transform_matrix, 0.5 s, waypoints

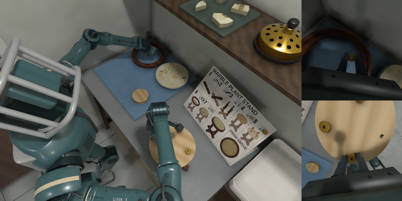R 397 -72 229, -1 -1 -100, -40 -92 1, 31. L 607 589 61, 54 34 -77, 61 -79 8, 22. Base. Camera 257 -426 1073, 17 53 -83, 95 -31 -1
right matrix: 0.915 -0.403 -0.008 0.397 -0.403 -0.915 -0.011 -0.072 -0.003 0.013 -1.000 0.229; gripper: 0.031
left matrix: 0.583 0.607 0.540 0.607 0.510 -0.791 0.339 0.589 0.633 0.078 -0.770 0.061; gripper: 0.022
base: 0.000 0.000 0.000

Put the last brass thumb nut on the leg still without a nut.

right matrix: 0.699 0.715 -0.004 0.397 0.715 -0.699 -0.014 -0.072 -0.013 0.007 -1.000 0.229
left matrix: 0.172 0.862 0.477 0.614 0.982 -0.186 -0.018 0.517 0.074 0.472 -0.879 0.132; gripper: 0.000
